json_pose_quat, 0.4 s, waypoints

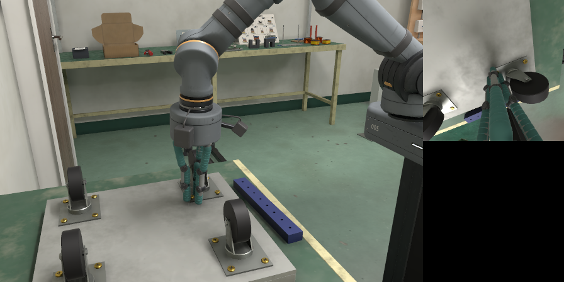R 597 -31 826, 4 -9 -100, 41 -91 9, 15. Base. Camera 754 651 1215, -26 -90 -36, -96 29 -2
{"arm": {"position": [0.597, -0.031, 0.826], "rotation": [0.047, 0.976, 0.213, 0.009], "gripper": 0.015}, "base": [0.000, 0.000, 0.000]}

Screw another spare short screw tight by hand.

{"arm": {"position": [0.603, -0.031, 0.826], "rotation": [0.047, 0.988, -0.149, -0.009], "gripper": 0.000}}
